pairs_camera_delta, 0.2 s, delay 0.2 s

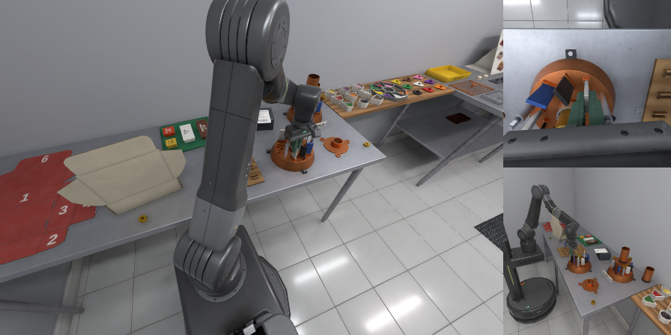R 183 -78 763, 0 65 76, -91 32 -27, 5. Base. Head -26 49. Camera 636, 0 -65 -76

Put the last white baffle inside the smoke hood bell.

position x=+1 y=+1 z=+0 grip=+15
